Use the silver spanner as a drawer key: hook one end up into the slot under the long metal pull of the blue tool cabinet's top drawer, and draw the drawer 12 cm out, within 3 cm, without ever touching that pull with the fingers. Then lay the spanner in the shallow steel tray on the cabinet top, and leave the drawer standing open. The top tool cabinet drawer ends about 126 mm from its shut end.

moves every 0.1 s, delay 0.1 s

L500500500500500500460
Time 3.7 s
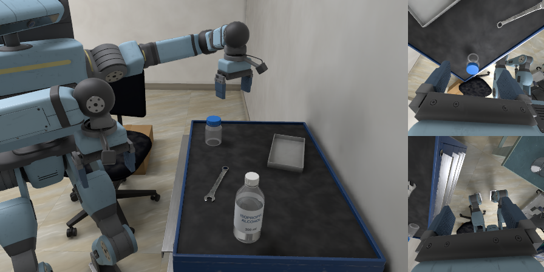C528 R445603392500600500418500443094e351571362 L523591487500600500418500443094e504570582

L500501499500498500460
L499503497500496500460
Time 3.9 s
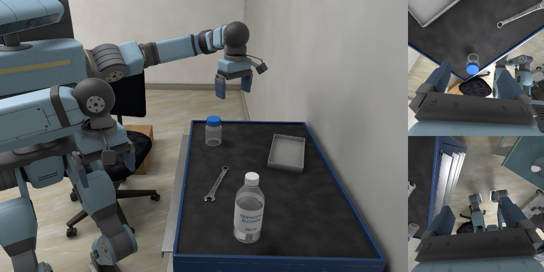C528 R445603392500600500418500443094e351571362 L523591487500600500418500442094e504570582

L498506494500492500500
L498509492500487500463
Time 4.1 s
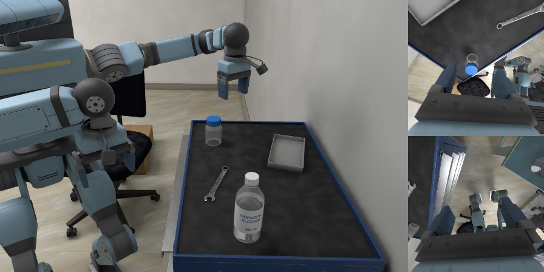C528 R445603392500600500418500443094e351571362 L522592486500600500421500439062e504570582

L497512490500483500500
L497513489500482500500
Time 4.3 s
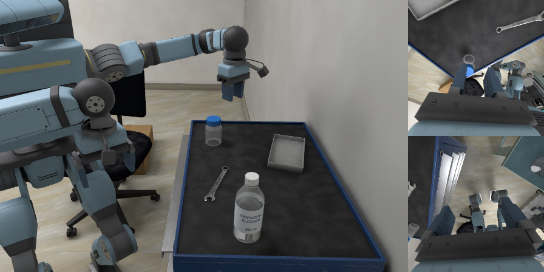C528 R445603392500600500418500443094e351571362 L522595484500600500428500430036e504569581

L497513488500482500500
L496513488500482500500
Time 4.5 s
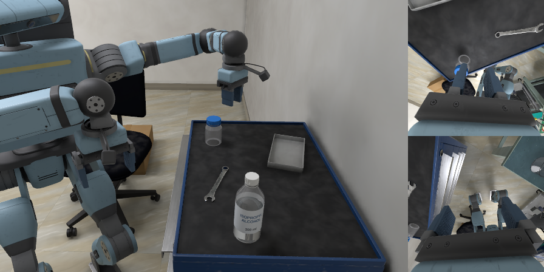C528 R445603392500600500418500443094e351571362 L521598481500600501442500419036e505567578

L496513488500482500500
L496513489500482500500
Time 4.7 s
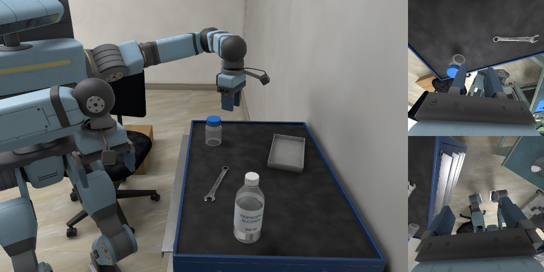C528 R445603392500600500418500443094e351571362 L520600479500600501451500413036e506567577

L497512489499482500500
L497513488499482500500
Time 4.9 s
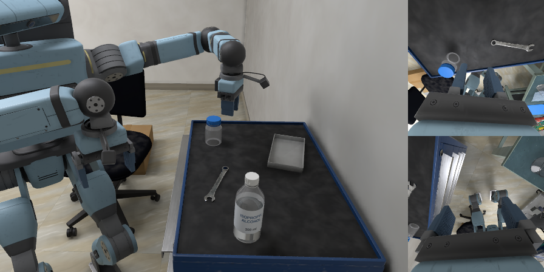C528 R445603392500600500418500443094e351571362 L519604476500600500467500406036e507566575

L496513488500482500500
L496513489500482500500
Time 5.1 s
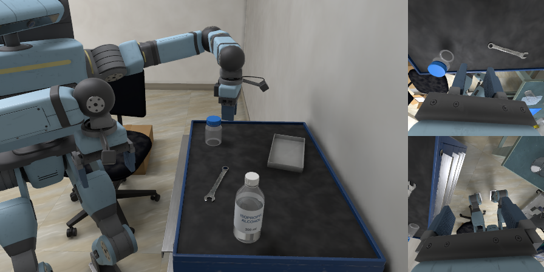C528 R445603392500600500418500443094e351571362 L519606474500600500478500403036e507565574

L497513489500482500500
L497513488500482500500
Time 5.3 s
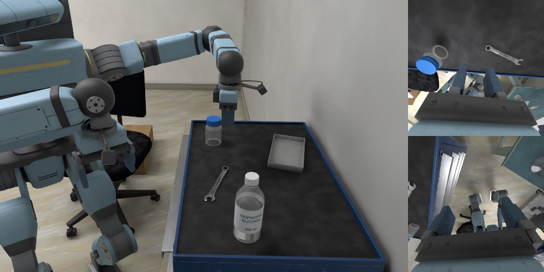C528 R445603392500600500418500443094e351571362 L518609471500600500492500400036e508565571

L497512488500482500500
L497512489500482500500
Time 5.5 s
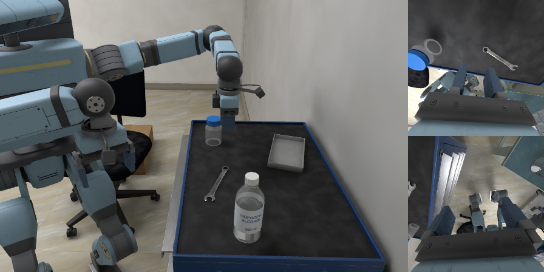C528 R445603392500600500418500443094e351571362 L517612468500600501506501400036e509564569

L497513488499482500500
L496513489499482500500
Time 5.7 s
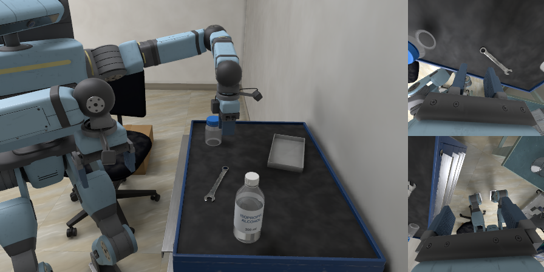C528 R445603392500600500418500443094e351571362 L516615466500600500520501402036e510563566

L496512489500482500500e504503489
L497513488500482500500
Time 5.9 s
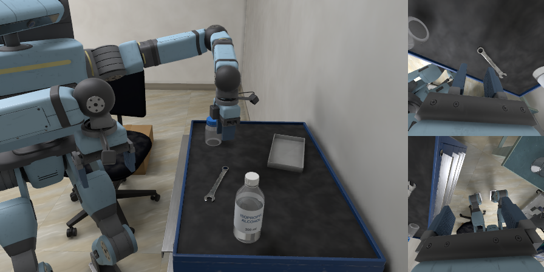C528 R445603392500600500418500443094e351571362 L515618463500600500534500406036e511563564

L497514488500482500500
L496513488500482500500
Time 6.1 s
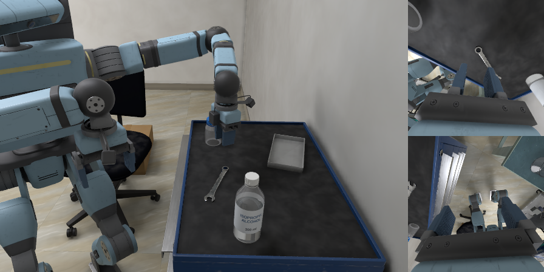C528 R445603392500600500418500443094e351571362 L515621461500600500547500412036e512564561

L496512489500482500500
L497513489500482500500
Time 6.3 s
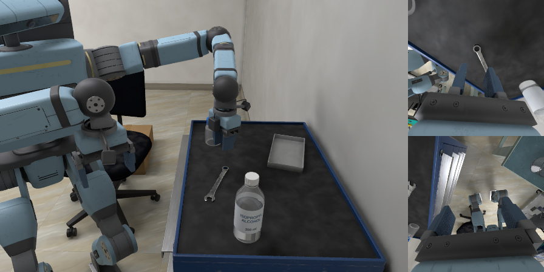C528 R445603392500600500418500443094e351571362 L514624458500600500559500419036e512563558

L497513489499482500500
L497513489500482500500e503498487
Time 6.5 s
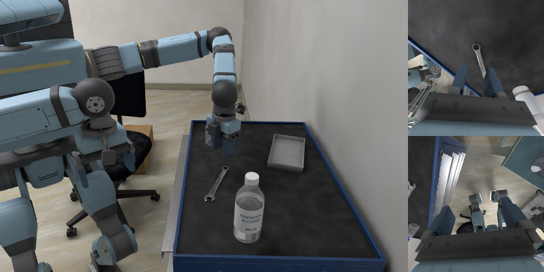C528 R445603392500600500418500443094e351571362 L513627455500600500570500428036e513563555

L497513490500482500500e502495486
L497513491500483500500e502499488
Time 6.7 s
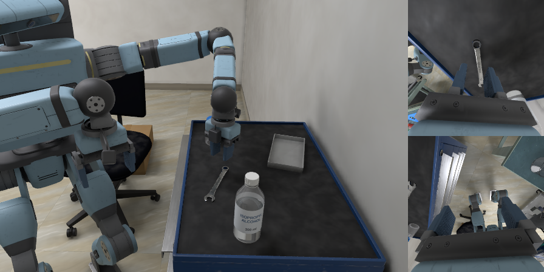C528 R445603392500600500418500443094e351571362 L512630453500600500579500439036e514563552

L498510492500487500500e502502491
L499507495500491500500e501500493
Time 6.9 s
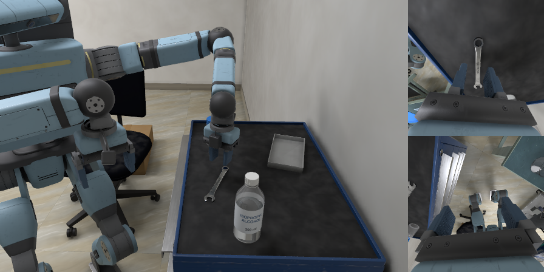C528 R445603392500600500418500443094e351571362 L512633451500600500586501449036e514562549

L499504497500495500500
hold
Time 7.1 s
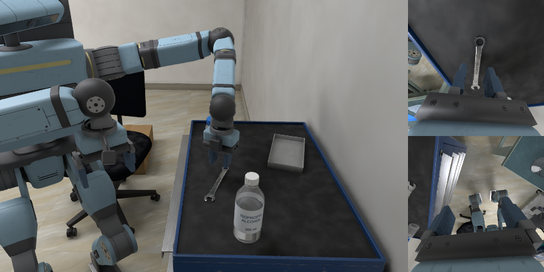C528 R445603392500600500418500443094e351571362 L511634450500600501589501455036e514562547

hold
hold
L500505500
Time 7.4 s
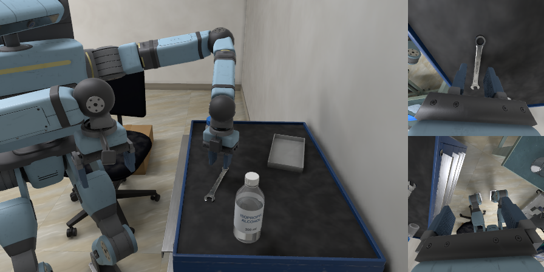C528 R445603392500600500418500443094e351571362 L511634450500600500589501455036e515562547

L500510499
L500517498
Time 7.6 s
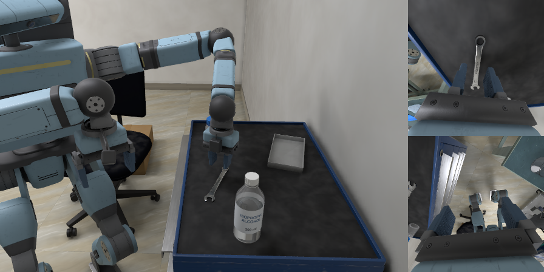C528 R445603392500600500418500443094e351571362 L511635450500600500589500455036e515563546

L500523497500501500500
L500522497
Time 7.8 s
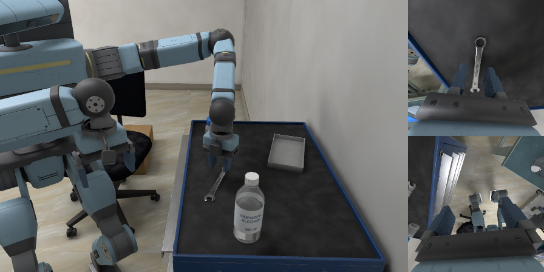C528 R445603392500600500418500443094e351571362 L511640449500600500589501455036e515565544

L500519498499501499500
L500514499
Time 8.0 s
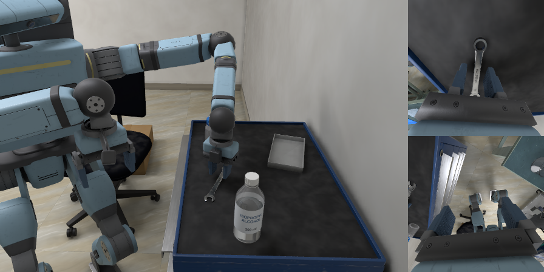C528 R445603392500600500418500443094e351571362 L511644449500600500589501454036e515565543

L500509500500500500500e500498495
L500505500e500497495
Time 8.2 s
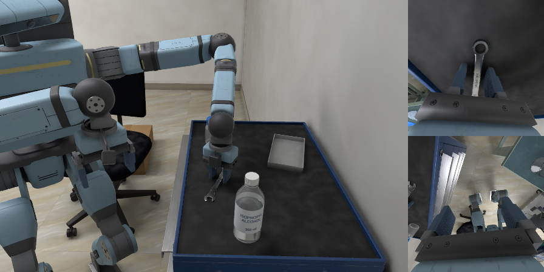C528 R445603392500600500418500443094e351571362 L511647449500600500589500453036e516567543

L500505500e500500499
Le500501499
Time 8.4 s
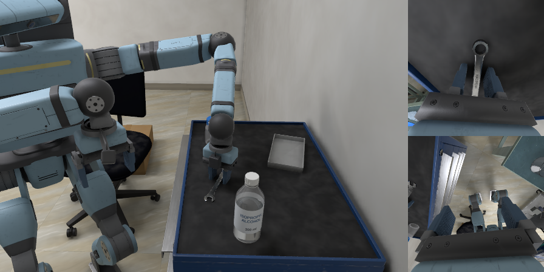C528 R445603392500600500418500443094e351571362 L511647449500600500589500454036e516565542

hold
hold
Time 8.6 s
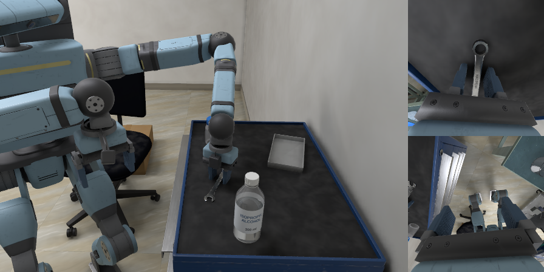C528 R445603392500600500418500443094e351572362 L511647449500600500589500454036e515565542

hold
L500503500500500500464
L500500500
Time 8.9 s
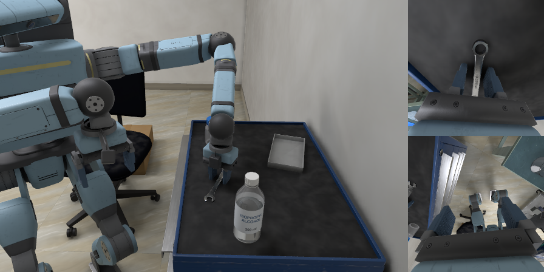C528 R445603392500600500418500443094e351571362 L511647449500600500589500454036e515565542

hold
hold
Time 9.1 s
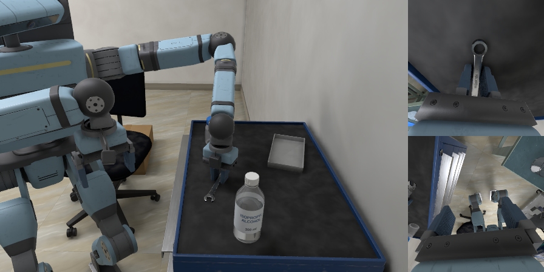C528 R445603392500600500418500443094e351571362 L511647448500600500589500454013e515565542

hold
L500499500
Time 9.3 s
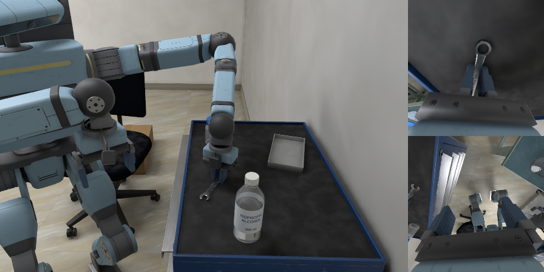C528 R445603392500600500418500443094e351571362 L511647448500600500589500454013e515565542

L500495500
L499490500500501500500
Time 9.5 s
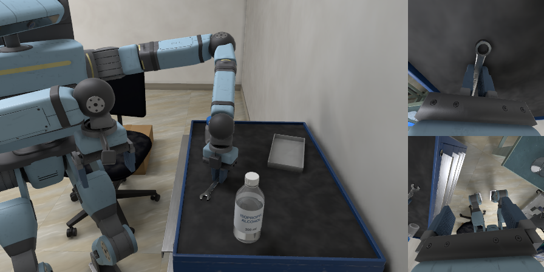C528 R445603392500600500418500443094e351571362 L511647448500600500589500454013e515565542

L493484498500503499500
L485480496500506497500
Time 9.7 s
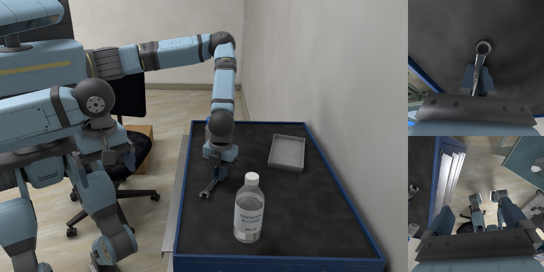C528 R445603392500600500418500443094e351571362 L511644449500600500588500452013e515565542

L473483494500510496500
L464487492500514495500
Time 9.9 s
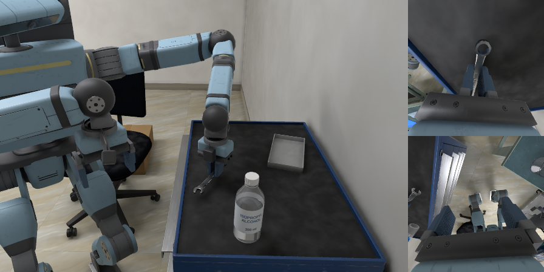C528 R445603392500600500418500443094e351571362 L504639447504600500584497445013e515563542

L459489490501516494500e500488480
L457491490502517493500e499486473
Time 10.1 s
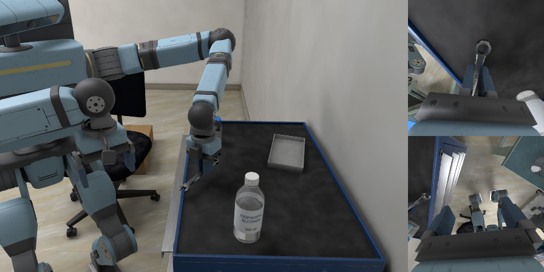C528 R445603392500600500418500443094e351571362 L495637445509600500576493435013e515560537

L456495490502517493500e498487469
L457500491502517493500e497489466
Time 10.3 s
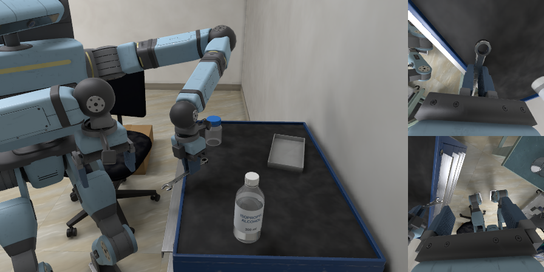C528 R445603392500600500418500443094e351571362 L485636443515599500566490426013e515557530

L458505491503517494500e496491461
L458511491503516494500e494494456
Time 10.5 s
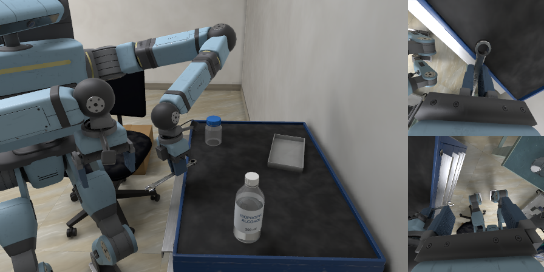C528 R445603392500600500418500443094e351571362 L478636441519598500558489419013e514556526

L461518491503516493500e495507456
L466524493504517493500e496519458
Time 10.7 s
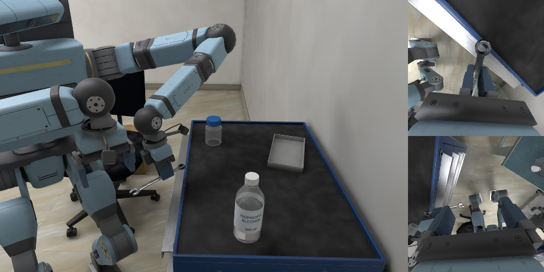C528 R445603392500600500418500443094e351571362 L469639439524597499547488412013e513554516

L472532495505517494500e496528461
L477537496505516494500e494533463
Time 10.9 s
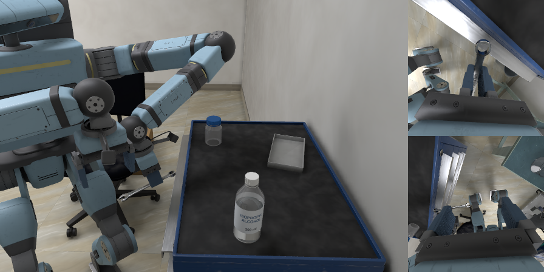C528 R445603392500600500418500443094e351571362 L462645438529596499534489406013e512558507

L482539497505515493500e495538470
L488539498505515493500e495540477
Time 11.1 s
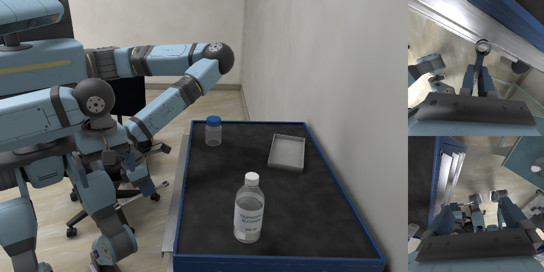C528 R445603392500600500418500443094e351571362 L457654437534594499522492403013e510566498

Re500500500 L496538499505514494500e496539486
L502534499505513495500e497531492
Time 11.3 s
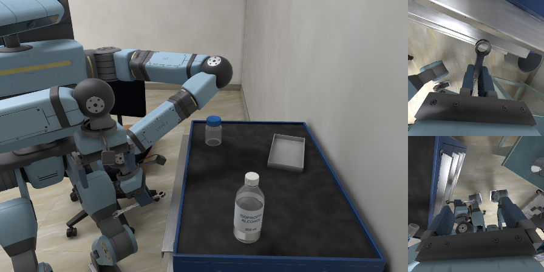C528 R445603392500600500418500443094e351572362 L455663437539592499510495401013e509575493

L504526500504510496500
L503516500502506497500
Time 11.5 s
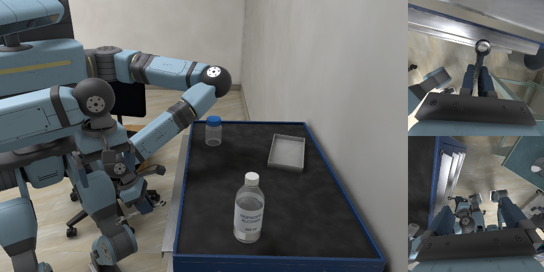C528 R445603392500600500418500443094e351571362 L456670437542591499500499400013e508582491

L501507500
L501502500
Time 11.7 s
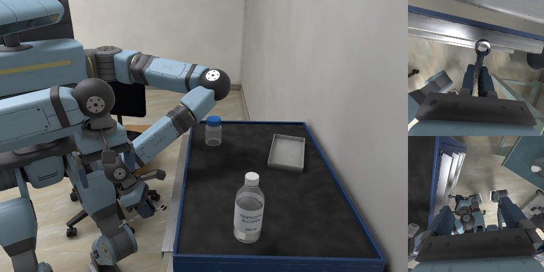C528 R445603392500600500418500443094e351571362 L456673437544590498497500400013e508584489

hold
hold
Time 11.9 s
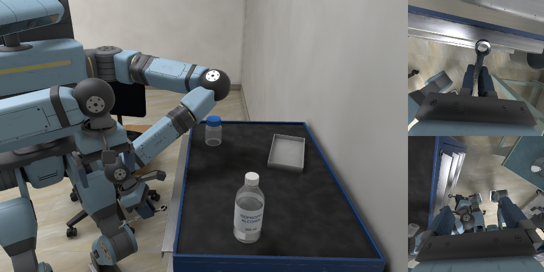C528 R445603392500600500418500443094e351571362 L457673437544590498497499400013e508585489

L505499500
L511499500
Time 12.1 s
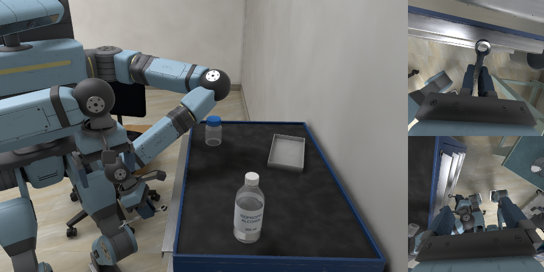C528 R445603392500600500418500443094e351571362 L457673437544590498497500400013e508584490

L517500500
L521500499
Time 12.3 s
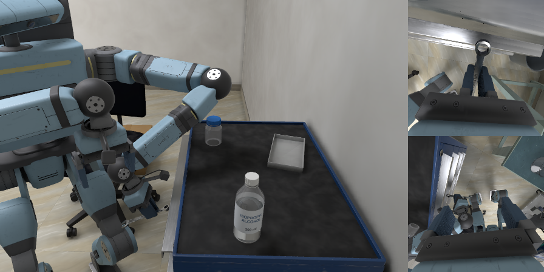C528 R445603392500600500418500443094e351571362 L461673436544590498497499400013e509584493

L518497499501500501500
L512494500e504490509
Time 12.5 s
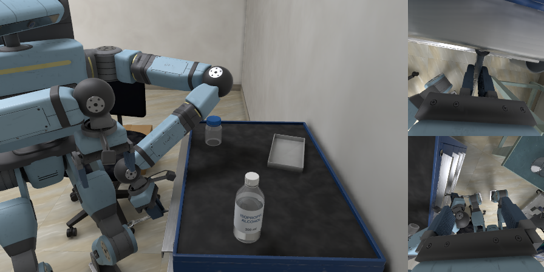C528 R445603392500600500418500443094e351571362 L465673436544590498497500400013e510583495

L507491500500500501500
L503489500500500503500
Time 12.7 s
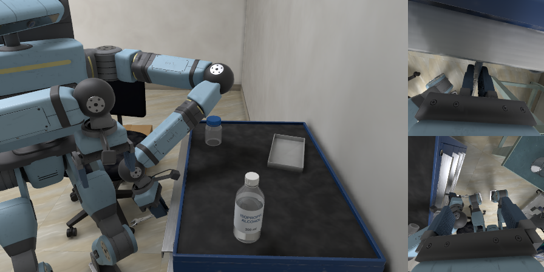C528 R445603392500600500418500443094e351571362 L467671436543590499497500400013e511582497

L500490500500500506500
L499491500500500509500
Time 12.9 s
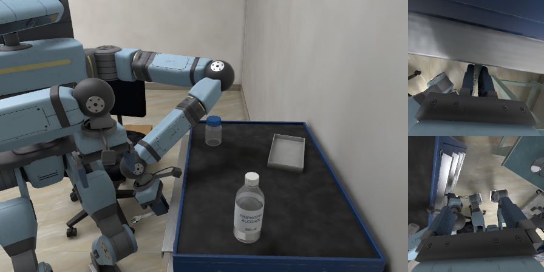C528 R445603392500600500418500443094e351571362 L467669436540592499497500400013e511580499

L498493500500500511500
L497494500500500511500
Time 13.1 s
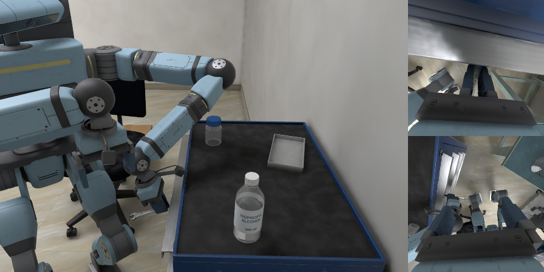C528 R445603392500600500418500443094e351571362 L467667436533594499497500400013e512579502

L495497500500500507500
L494499500
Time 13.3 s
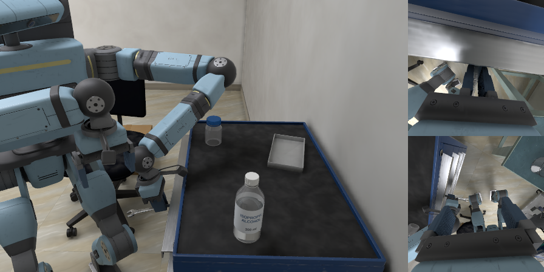C528 R445603392500600500418500443094e351571362 L466666436525597499497500400013e514579506

L493499500
L493498500500500500500
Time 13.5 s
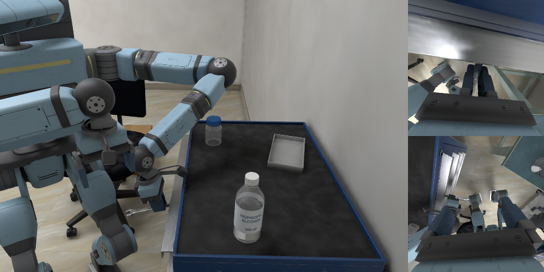C528 R445603392500600500418500443094e351571362 L465666436524597499497500400013e513580505

L492499500
L493499500
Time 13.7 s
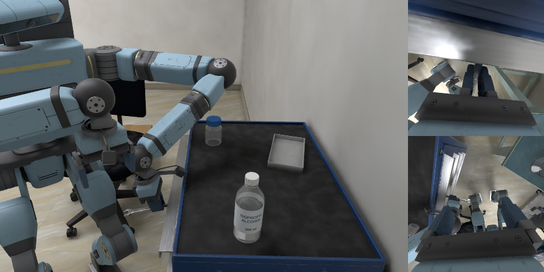C528 R445603392500600500418500443094e351571362 L463666436524597499497500400013e513580505

L494499500
L496499500
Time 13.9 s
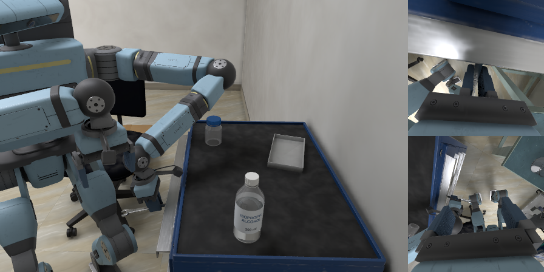C528 R445603392500600500418500443094e351571362 L462666436524597499497500400013e513580504

hold
hold
